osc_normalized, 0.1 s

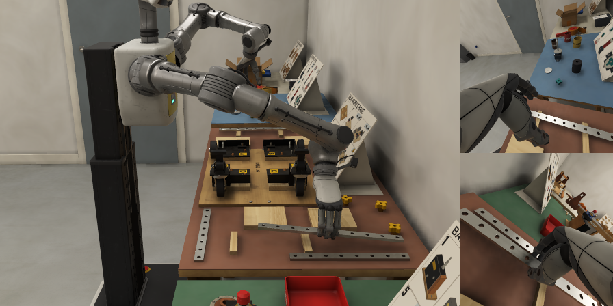R 615 -583 871, -6 2 -100, -1 -100 -2, 20, tips 16 33 134, 24 69 135, 6 69 135, -11 68 131. L 428 480 1072, 28 4 -96, 62 -77 15, 82, tips 11 -2 134, 25 -100 135, 7 -100 135, -12 -100 131. Base. Camera 393 -1780 1508, -3 94 -33, 100 3 -2

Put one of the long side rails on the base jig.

[0.000, 0.000, 0.000, 0.000, 0.000, 0.000, 0.90, 0.000, 0.000, 0.000, 0.000, 0.000, 0.000, 0.000, 0.000, 0.000, 0.000, 0.000, 0.000, 0.000, 0.000, 0.000, 0.000, 0.000, 0.000, -0.58, 0.000, 0.000, 0.000, 0.000, 0.000, 0.000, 0.000, 0.000, 0.000, 0.000, 0.000, 0.000, 0.000, 0.000, 0.000]
